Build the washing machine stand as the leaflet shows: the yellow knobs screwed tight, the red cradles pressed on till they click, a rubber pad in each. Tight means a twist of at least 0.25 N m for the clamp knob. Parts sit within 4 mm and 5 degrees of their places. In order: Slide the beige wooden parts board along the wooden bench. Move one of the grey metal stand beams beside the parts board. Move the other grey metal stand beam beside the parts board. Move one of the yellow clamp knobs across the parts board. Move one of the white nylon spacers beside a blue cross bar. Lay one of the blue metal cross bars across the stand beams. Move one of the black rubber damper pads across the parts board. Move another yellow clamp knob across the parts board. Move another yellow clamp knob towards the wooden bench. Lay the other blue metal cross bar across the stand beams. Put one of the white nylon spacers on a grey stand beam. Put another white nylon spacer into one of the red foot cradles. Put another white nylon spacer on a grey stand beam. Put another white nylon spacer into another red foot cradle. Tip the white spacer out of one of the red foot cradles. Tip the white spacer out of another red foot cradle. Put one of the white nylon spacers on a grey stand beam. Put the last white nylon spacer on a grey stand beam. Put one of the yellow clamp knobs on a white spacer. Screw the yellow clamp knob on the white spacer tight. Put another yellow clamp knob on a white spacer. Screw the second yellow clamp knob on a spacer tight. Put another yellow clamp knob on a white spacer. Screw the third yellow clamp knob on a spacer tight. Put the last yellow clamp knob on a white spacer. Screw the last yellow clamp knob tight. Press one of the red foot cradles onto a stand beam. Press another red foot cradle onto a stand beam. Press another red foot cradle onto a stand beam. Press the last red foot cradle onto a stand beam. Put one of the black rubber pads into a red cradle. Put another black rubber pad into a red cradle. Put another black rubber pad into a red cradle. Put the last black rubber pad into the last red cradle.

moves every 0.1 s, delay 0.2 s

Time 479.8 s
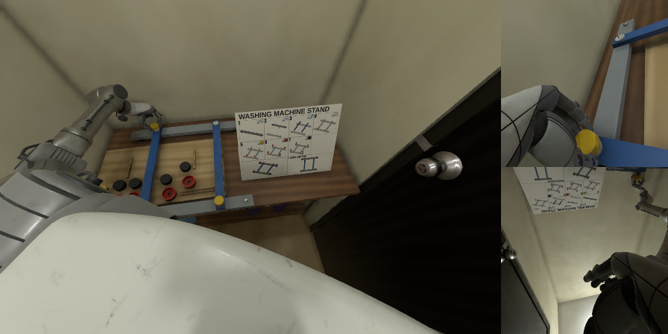C558 R571632213549418528441491580104t509490633i525612635m507613635r489613631e533604137 L382660410498600500428498430028t515472634i526428635m506427635r489455561e379594311

L501498501499525500500t502475492m500512495
L501498500499512500500t502475492
L501498500t502475492i498513496
Lt502475492m499512496
Lt502476493
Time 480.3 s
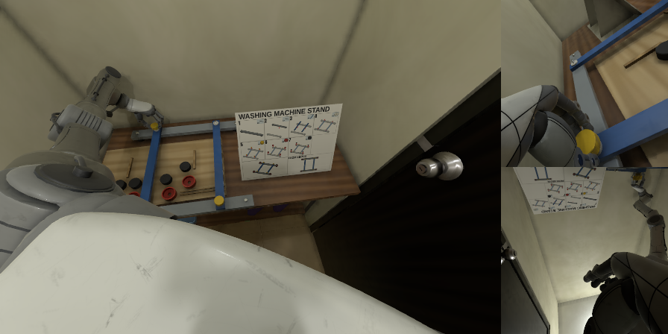C558 R571632212550418528441491580104t509490633i525612635m507613635r489613631e533604137 L382660410500600501404500473028t515472634i526428636m507427635r488453560e393585332

Lt501488497i499506498m500506498
L502498500500499501500t500501500i500499500m501500500
L502498500500498501500m500499500
L501498500500497500500i500499500m500499500
L500499500500488500500t500499500i500499500m500499500
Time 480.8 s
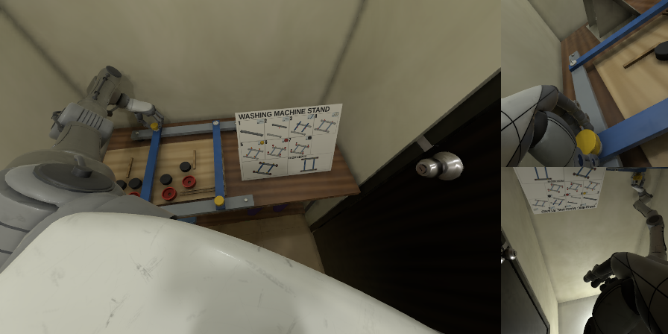C558 R571632212550418528441491580104t509490633i525612635m507613635r489613631e533604137 L382660410499600500404499473030t515473634i526428635m507426635r488453560e393585332

L500499500501474500500t500501500i499498500m500498500
L500499498501464500500t500503500i499496500m500496500
L500498497501457500500t500503499m500497500
L501499498501451500500m500499500
L503499499502448500500t500500499i500499500r500502505e493531454
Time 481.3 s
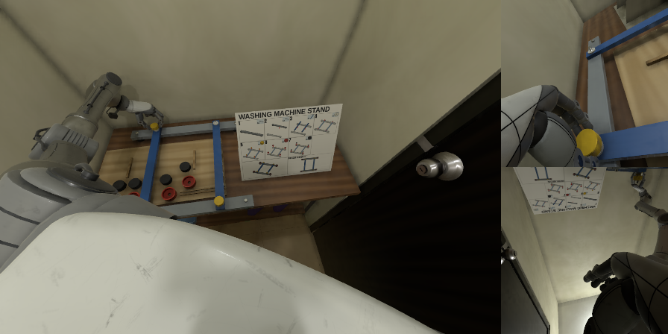C558 R571632212549418528441491580104t509490633i525612635m507613635r489613631e533604137 L382660410498600499417498444036t514476634i526424636m507423635r488453560e383591317

L503499499503446500500t500499501r501503507
L502499500503445500500t500499501r501503507e524547476
L501499500503444501500r500501506
L501501500501444501500r500500504
L501500500501444501500
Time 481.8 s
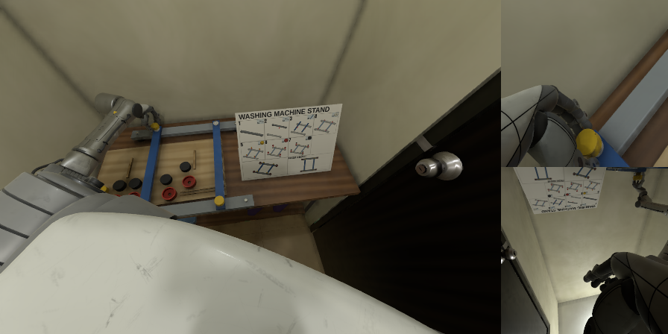C558 R572632213550418528441491580104t509490633i525612635m507613635r489613631e533604137 L383659410500600499494499400039t514477634i526422636m507422635r489456567e381607298

L502500500500444502500
L502500500500444502500
L502499501500444502500
L502500500499445502500e544492547
L503499499499460502500
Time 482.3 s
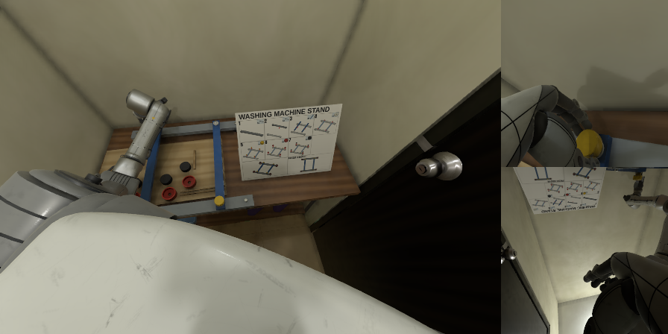C558 R571632212550418528441491580104t509490633i525612635m507613635r489613631e533604137 L382660410501600501580500440038t514477634i526422636m507422635r489456571e404622307

L502499499499481502500
L501499498
hold
hold
hold
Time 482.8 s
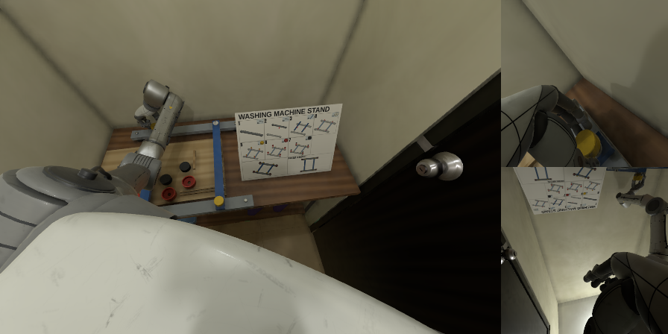C558 R571632212550418528441491580104t509490633i525612635m507613635r489613631e533604137 L382660410499600501600501492038t514477634i526422636m507422635r489456571e417619320

L501499499500501500500t501497500i500503500m500502500
L500499499500502500500t501494500i500505500m500505500
L500499499500503500500i500505500
L500498499500506500500t500498500i500506500m500505500
L500498499500523500500t501491498i499504499m500503499
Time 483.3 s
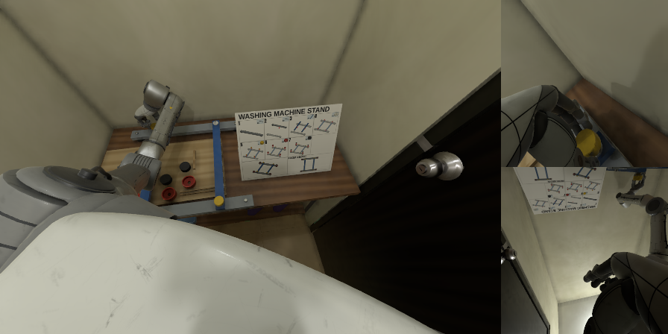C558 R571632212550418528441491580104t509490633i525612635m507613635r489613631e533604137 L382660410499600500600501490034t514474634i526425636m507424635r489456571e416619319

L500499499500542500500t502475493i498511497m499510496r500500498
L501499498500553500500t504461485i498517494m499516493r500500497
L500498498500555499500t504463485r500500497e452494461
L500498499500556499500t504464486i498518494m500516494r500500497
L500498500500556499500t503466487r500500497
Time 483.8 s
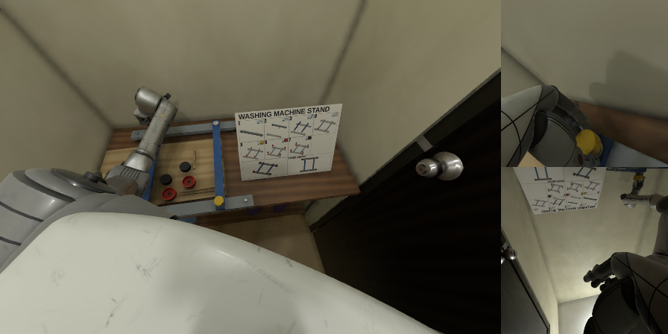C558 R571632213549418528441491580104t509490633i525612635m507613635r489613631e533604137 L382660410498600500582501443028t515472634i525427635m506427635r489456569e405622308

L500498500500556499500t503468488i497516495m499514494r500500497
L501498500500555499500t503471490i498515496m499513495r500499497
L500499499500555499500t502473491i498513496m499512496r500499497
L500499499499555499500t502475492i498513497m500511497r500499497
L500499500499555499500t502476493i498512497m500510497e499468537
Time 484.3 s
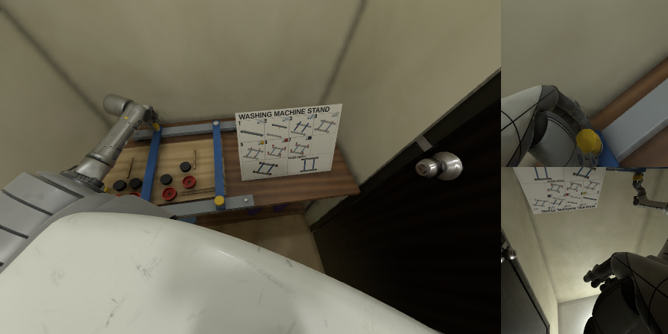C558 R571632213549418528441491580104t509490633i525612635m507613635r489613631e533604137 L383660410498600499498499400028t515471634i526427635m506427635r489456564e382608298

L500499500499554498500t502477493r500499498
L501498500499546498500t501477493
L501498500499537499500t501478493r500498499
L501499500499533500500t501478493
L501498500499525500500t501477493
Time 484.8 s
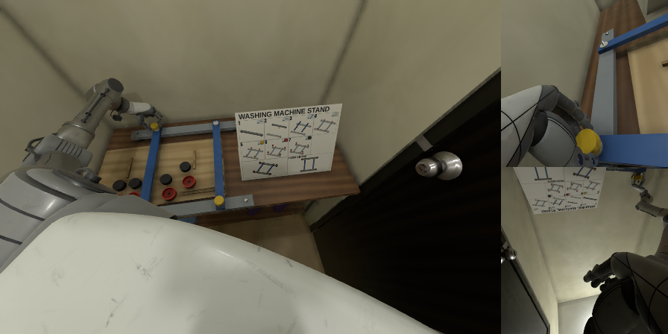C558 R571632212550418528441491580104t509490633i525612635m507613635r489613631e533604137 L382660410499600500418499442028t515472634i526427635m507427635r489454561e382593316

L502498500499513500500t501476492i498513496m500511496
L502498499t501474492i498514496
Lt501474492
Lt502473491m499512496
Lt501473491
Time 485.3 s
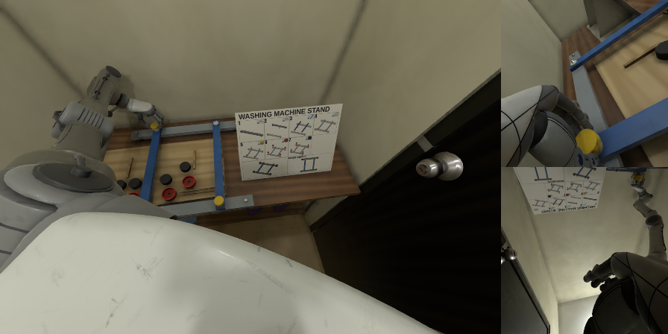C558 R571632212550418528441491580104t509490633i525612635m507613635r489613631e533604137 L382660410500600500404500474028t515472634i526427635m507427635r489453560e394585332

Lt501473491
Lt501479494i499510497m500508497
Lt500493498i500503499m500503499
L501498499500498500500t500501500i500499500m500499500
hold
L501498499500495501500i500499500m500499500
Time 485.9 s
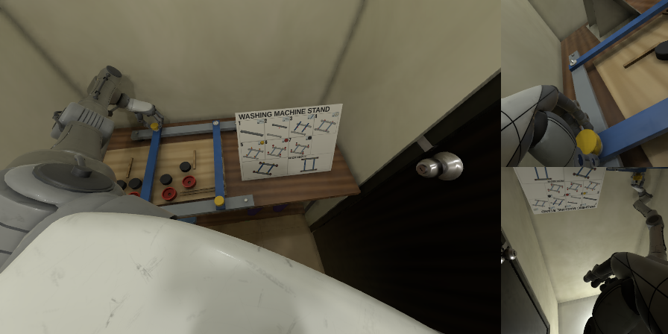C558 R572632212550418528441491580104t509490633i525612635m507613635r489613631e533604137 L383660410499600500404499473030t515473634i526427635m506427635r489453560e394585332

L500499499500483501500t500500499i500499500m500499500
L500499499501470500500t500502500i500497500m500497500
L500498497501462500500t500503500i500497500m500497500
L500498497501456500500
L501499498502450500500r500501502
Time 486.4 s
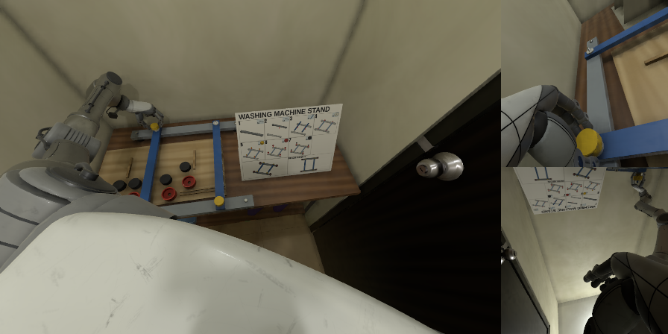C558 R572632212549418528441491580104t509490633i525612635m507613635r489613631e533604137 L382660410498600499416498446036t514476634i526424635m506424635r489453560e385591321

L503499499503447500500r500502504e496532457
L503499499503446499500r500502505
L502499500503445500500t500499500m500499500r500501505e528547482
L501500501502444501500r500501505
L501500500501444501500i499500500r500501505
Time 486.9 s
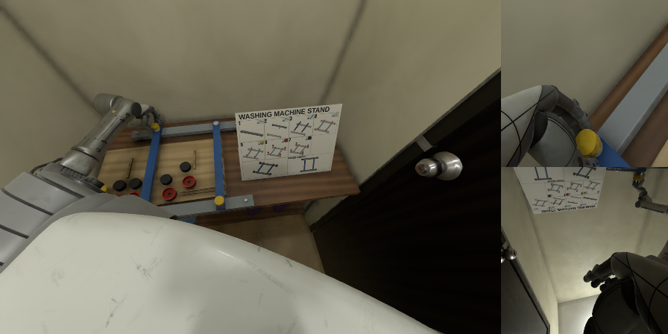C558 R572632213550418528441491580104t509490633i525612635m507613635r489613631e533604137 L383660410500600499490499400038t514477634i526423635m506423635r489455565e379604299

L501500500501444501500
L501500500500444502500
L502500500499444502500r500500501
L502500500499445502500
L502500500499448502500
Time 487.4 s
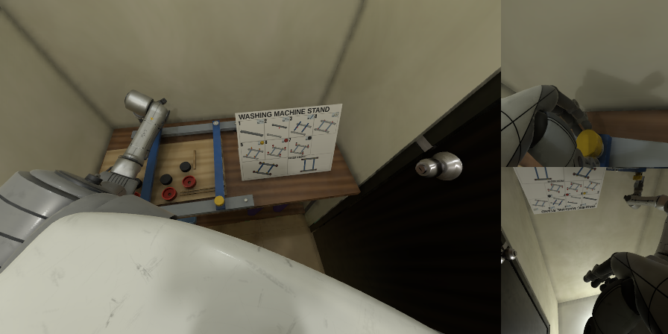C558 R571632213550418528441491580104t509490633i525612635m507613635r489613631e533604137 L382660410501600501578500437038t514477634i525423635m506422635r489456570e400621304

L502499499499466502500
hold
hold
hold
hold
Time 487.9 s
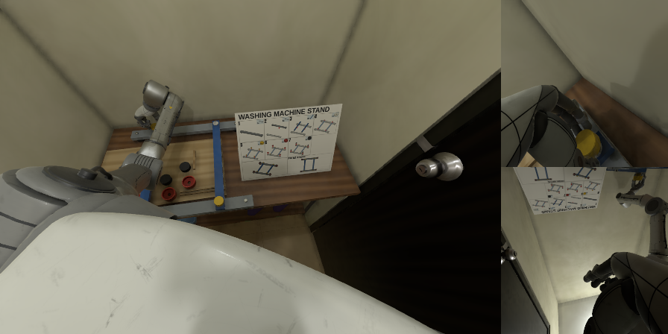C558 R571632212550418528441491580104t509490633i525612635m507613635r489613631e533604137 L382660410500600500600500491038t514477634i525423635m506422635r489456571e417619319

hold
Lt501496500i500503500m500503500
L500499499500501500500t501495500i500504500m500505500e495499499
L500499499500502500500t501495500i500505500
L500498499500506500500t500500499i500502500m500505500
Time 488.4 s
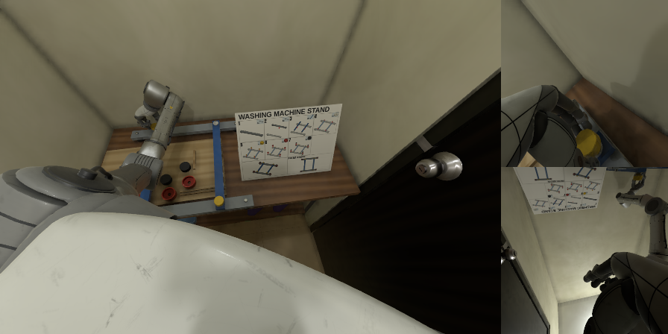C558 R571632212550418528441491580104t509490633i525612635m507613635r489613631e533604137 L383660410499600500600501491035t514475634i525424635m506424635r489456571e418619320

L500498499500524500500t501491498i500503499m500503499
L500499499500543500500t502475493i499511497m500510496r500500498
L500499498500553500500t505460484i498518494m500517492r500500497
L500498498500555499500t505457482i498519494m499519492r500500497e451495460
L499498499500556499500t505458482i497519494m499520492r500500497
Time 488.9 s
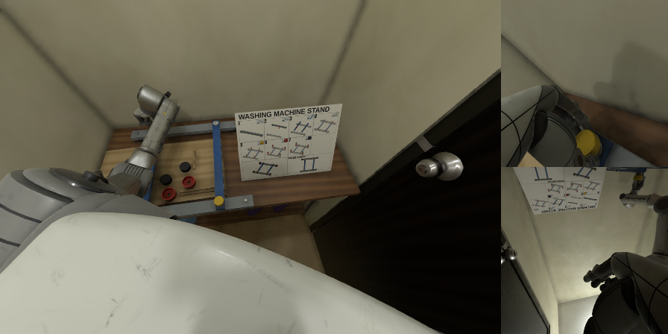C558 R571632212550418528441491580104t509490633i525612635m507613635r489613631e533604137 L382660410499600499587501451029t515472634i526428635m506427635r489456570e410621312

L499498499500556499500t505459483r500500497
L499498499500555499500t504462485i497517495m500518493r500500497
L499498499500555499500t503466487i498515495m500515493r500499497
L499499499500556499500t503470489i499513496m500514494r500499497
L499499500500556499500t502473491i499511497m500512495r500499497
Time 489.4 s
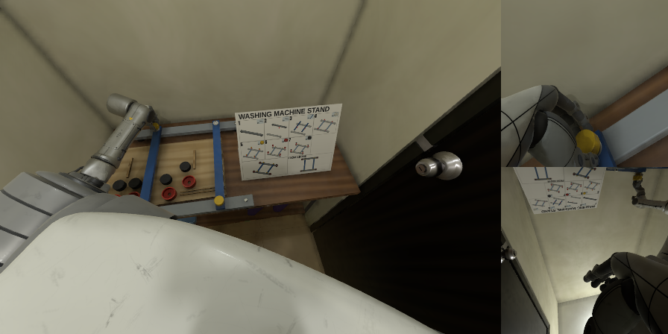C558 R571632213549418528441491580104t509490633i525612635m507613635r489613631e533604137 L383660410498600499508499400028t515472634i525429635m506427635r489456565e386613298

L499499500500555499500t502474492i498510497m500511496r500499497
L499499501499553499500t502475492i498510497
L500498501499546498500t502476492r500499499
L500498501499538499500t502475492i498512497m500512496
L500499501500533500500t502472491i498513496m500514495
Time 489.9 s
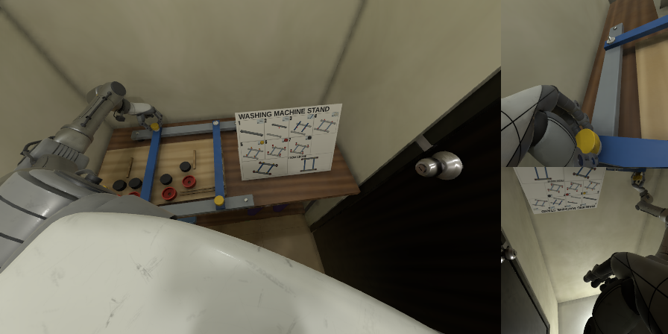C558 R571632213549418528441491580104t509490633i525612635m507613635r489613631e533604137 L382660410498600500423498437028t515471634i526428635m506427635r489454561e379594311

L501498501500525500500t502470490i498514496m500515495
L502498501499513500500t502470490i498515496
Lt502470489m499515494
Lt502470490i498514496
Lt502471490i498513496m499514495
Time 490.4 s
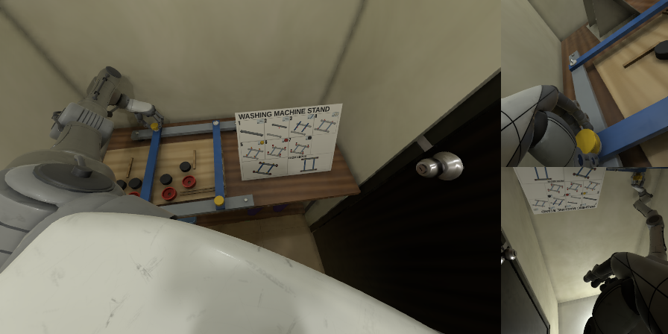C558 R571632212550418528441491580104t509490633i525612635m507613635r489613631e533604137 L382660410500600500404500474028t515471634i526428635m507427635r489454561e393585332

Lt501485496i499507498m500507497
L502498500500499500500t500499500i499500500m501500500
L502498500500498500500t500501500i500499500m500499500
L501498500500497500500i500499500m500499500
L501499501501489501500i500499500m500499500
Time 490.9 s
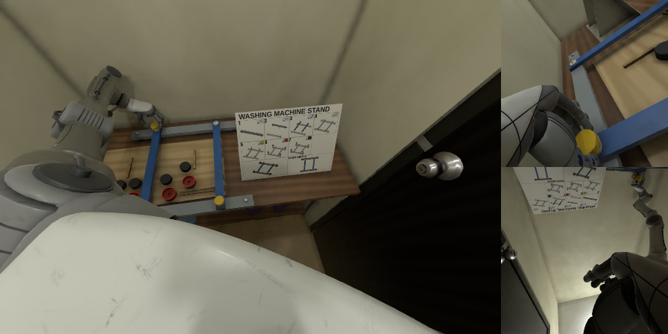C558 R571632212550418528441491580104t509490633i525612635m507613635r489613631e533604137 L382660410499600500404499473031t515473634i526427635m507426635r489454561e394585333

L501499500501476501500t500500499i500499500m500499500
L500499498501466500500t500502499i500496500m500497500
L500498497501459499500m500498500
L500498498501453500500
L503499499502448500500t500501501i499500500r500502505e489528454
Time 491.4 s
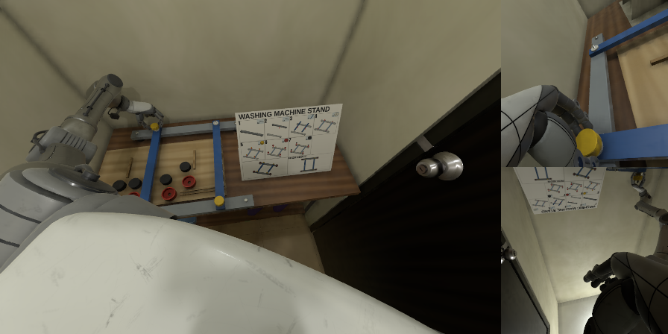C558 R572632212549418528441491580104t509490633i525612635m507613635r489613631e533604137 L382660410498600499420498440036t514475633i526424635m507423635r489454561e383591318

L503499499503446499500r500503507e507541462
L502499499503445500500r500503507
L501499500502445501500t500499500r500501505
L501500501502444501500r500500504
L501500501501444501500
